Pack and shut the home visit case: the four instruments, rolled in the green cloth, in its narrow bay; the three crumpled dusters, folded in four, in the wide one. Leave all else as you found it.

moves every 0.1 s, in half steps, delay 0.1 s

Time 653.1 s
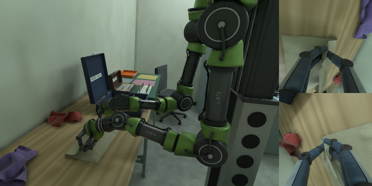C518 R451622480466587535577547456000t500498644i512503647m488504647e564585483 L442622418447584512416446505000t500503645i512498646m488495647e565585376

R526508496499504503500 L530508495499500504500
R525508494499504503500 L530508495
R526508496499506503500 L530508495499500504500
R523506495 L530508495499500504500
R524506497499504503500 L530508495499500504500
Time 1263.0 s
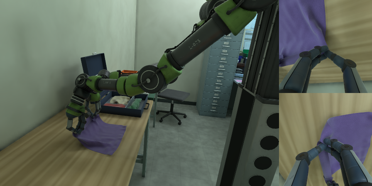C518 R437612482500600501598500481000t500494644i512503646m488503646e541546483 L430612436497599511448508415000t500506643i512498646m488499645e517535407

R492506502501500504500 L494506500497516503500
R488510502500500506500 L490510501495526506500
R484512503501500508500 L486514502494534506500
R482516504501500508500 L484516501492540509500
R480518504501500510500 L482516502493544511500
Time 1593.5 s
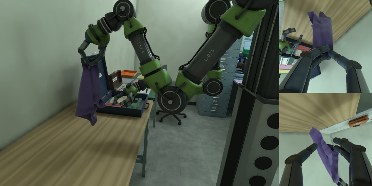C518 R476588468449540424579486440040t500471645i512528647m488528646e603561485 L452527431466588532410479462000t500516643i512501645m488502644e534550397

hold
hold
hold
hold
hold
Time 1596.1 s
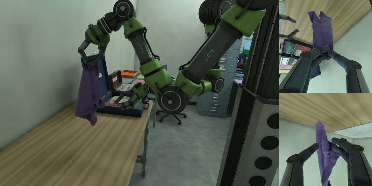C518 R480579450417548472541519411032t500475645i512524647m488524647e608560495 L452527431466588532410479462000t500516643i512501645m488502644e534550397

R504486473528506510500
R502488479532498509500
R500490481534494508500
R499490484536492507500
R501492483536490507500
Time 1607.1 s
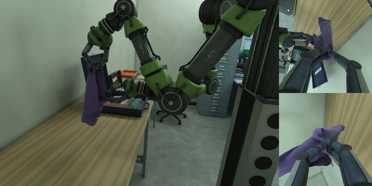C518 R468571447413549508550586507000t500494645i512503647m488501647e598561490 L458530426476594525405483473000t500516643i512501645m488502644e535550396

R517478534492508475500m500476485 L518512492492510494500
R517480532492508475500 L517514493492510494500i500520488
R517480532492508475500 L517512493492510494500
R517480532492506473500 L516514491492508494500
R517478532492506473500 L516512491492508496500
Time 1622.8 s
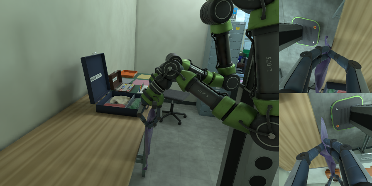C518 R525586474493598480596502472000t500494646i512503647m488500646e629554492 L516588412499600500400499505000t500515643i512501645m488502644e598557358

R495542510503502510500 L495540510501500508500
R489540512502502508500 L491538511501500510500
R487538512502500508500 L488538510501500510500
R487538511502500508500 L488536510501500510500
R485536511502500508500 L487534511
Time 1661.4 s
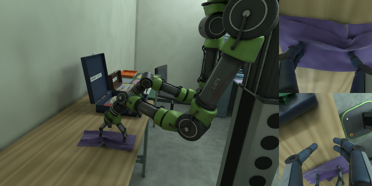C518 R497615498500600500587500451040t500471646i512528647m488528647e597579486 L470630453501600501401501512117t500569645i512435647m488435647e554575395

L521504493499502498500
L525504492
L525504492
L525504492499502498500
L525504492
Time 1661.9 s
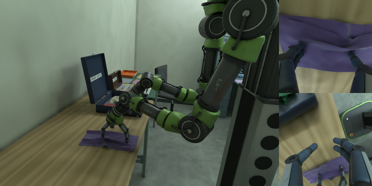C518 R497615498500600500587500451040t500471646i512528647m488528647e597579486 L474630452501600500401501513117t500569645i512435647m488435647e556576393

L527504492
L527504493499502498500
L527504493
L527504493
L525504492499502498500
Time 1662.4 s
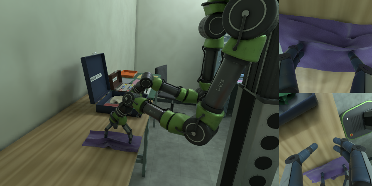C518 R497615498500600500587500451040t500471646i512528647m488528647e597579486 L478630451501600500401501515117t500570645i512435647m488435647e559577391

L525504492
L525504492499502498500
L527504492
L527504492499502498500
L525504492
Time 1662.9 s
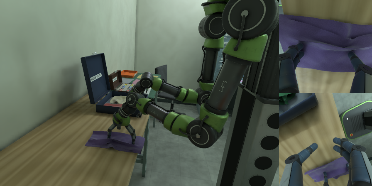C518 R497615498500600500587500451040t500471646i512528647m488528647e597579486 L483630450501600500401501516117t500570645i512435647m488435647e563577389

L523504495
L520504496499502498500
L515504495
hold
hold
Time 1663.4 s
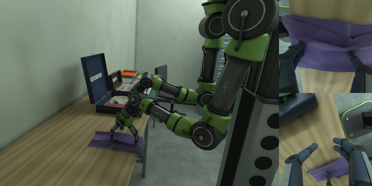C518 R497615498500600500587500451040t500471646i512528647m488528647e597579486 L486630449501600500401501517117t500570645i512435647m488435647e565578387

hold
hold
hold
hold
hold
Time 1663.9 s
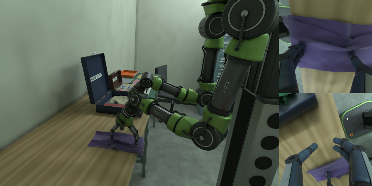C518 R497615498500600500587500451040t500471646i512528647m488528647e597579486 L486630449501600500401501517117t500570645i512435647m488435647e565578387

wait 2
R505498496t500492500i500508500m500508500
R510498493501498502500t500487500i500513500m500513500
R520500483501496502500
R530500476501494504500
R538500469504492505500
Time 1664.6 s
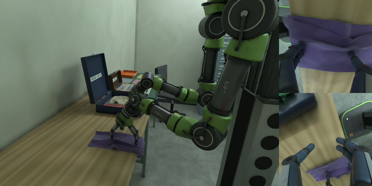C518 R498614497499600500588501452060t500460646i512538647m488538647e598579486 L486630449501600500401501517117t500570645i512435647m488435647e565578387

R545500465504490505500
R549500461504488505500
R549502461502488506500
R548504460502490508500 L504504499
R546508460502490508500
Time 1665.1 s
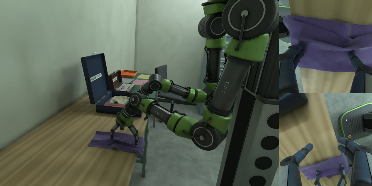C518 R507615490496600502591505458066t500458646i512540647m488541647e609577488 L486630449501600500401501517117t500570645i512435647m488435647e565578387

R546512460503492510500
R546516460503492510500
R546518460503492510500
R546520458503492510500
R540518462502494508500
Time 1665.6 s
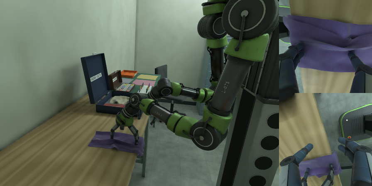C518 R515617483489599505593512464066t500458646i512541647m488541647e621574493 L486630449501600500401501517117t500570645i512435647m488435647e565578387

R535516466502494508500
R528512474
R521508481501498504500
hold
hold
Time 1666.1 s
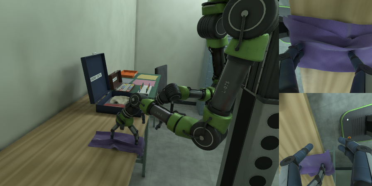C518 R522620476484599506593517468066t500458646i512541647m488541647e626571501 L486630449501600500401501517117t500570645i512435647m488435647e565578387

hold
R502500499
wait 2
L503500497
R501500497500498500500 L505496496
R501500496 L505488496
R502498493 L505478496500498500500
R501498491500498500500 L505468494
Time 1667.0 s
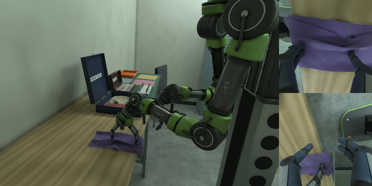C518 R522621476484599506593517468066t500458646i512541647m488541647e627571502 L487630449502600500401502517116t500568645i512435647m488435647e566578386

R501496489 L505464494501498502500t500502500i500496500m500496500
R499498492501498502500 L505472494t500503500
hold
hold
hold
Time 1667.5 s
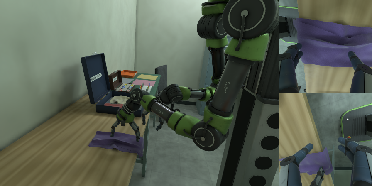C518 R522620474483598506593518469066t500458646i512541647m488541647e626571502 L487624448501600500401501516122t500570646i512431647m488431646e566578386

hold
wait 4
R499498492498496501500 L508488491501500504500t500492500i500508500m500509500
R497498484499494503500 L514478483504500505500t500488500i500511500m500512500
R495496477497490505500 L522470470505500509500t500489500i500511500m500512500
R493496471497488505500 L527470460506500513500t500489500i500510500m500512500
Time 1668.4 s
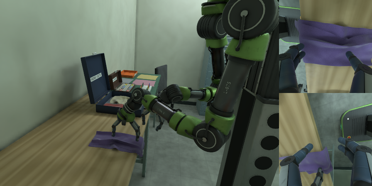C518 R522620473483598505594518471066t500458646i512541647m488541647e626571502 L488622447499600501401499516105t500562646i512439647m488440647e567578385

R492494469498486507500 L533472452507500515500t500489500i500511500m500512500
R490494468496484508500 L534472449507500515500t500489500i500511500m500512500
R490494468497484509500 L536474449507500517500t500489500i500511500m500511500
R490496468497486509500 L535478451507500517500t500496500i500509500m500505500
R491498471500488513500 L537484457506500519500t500496500i500504500m500504500
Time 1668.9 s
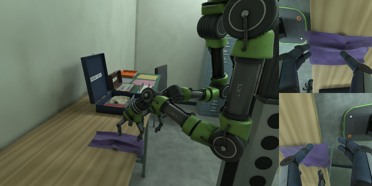C518 R519620467477597501595522480066t500458646i512541647m488541647e625572504 L494617437489599506402488516074t500547646i512454647m488456647e578579375

R492500475500492515500 L539492465505500522500t500500499i500500499m500501500
R495502478502496518500 L540500473504500526500t500492499i500504499m500506499
R496502482503498522500 L541508478503500529500t500497500i500502500m500501500
R498504482505498523500 L541512485503500530500t500493500i500506500m500506500
R497504484506498525500 L542514487503500530500t500501500i500500501m500498500
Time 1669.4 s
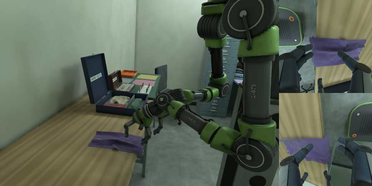C518 R518620462466594501593533485066t500458646i512541647m488541647e624571507 L501616431473596509405472515064t500541645i512459646m488460646e590576362

R497504484506500525500 L540516487503500530500t500501500m500499500
R497506484504500526500 L540516487503500530500i500498500
R500508485504500526500 L536518489505500530500
R500512487504500526500 L532518490505500530500
R503516491505500528500 L525522494506502532500
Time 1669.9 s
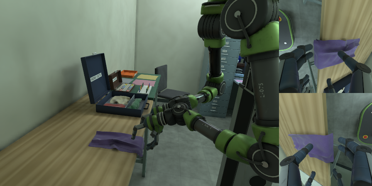C518 R517621459450587504586550486066t500458646i512541647m488541647e621570513 L508619429453588511413452514065t500542645i512459647m488460646e594572347

R506520492503498529500 L522526495506502532500
R508524493503496530500 L516528499508504531500
R509526495501496531500 L515530500507502529500
R509528495501496531500 L513530502507504529500
R509528495501496531500 L511530503507502529500
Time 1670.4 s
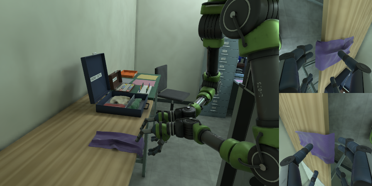C518 R517625458434575505574567489066t500458646i512541647m488541647e617570518 L512624428436575516426434512065t500542645i512459647m488460646e589570339

R509528495503498530500 L511530503507504529500
R509528495503498530500 L511530503507504529500
R509528495503498530500 L511532503508504531500
R509528495501496531500 L511532501508502531500
R509528495501496531500 L511530501508502531500
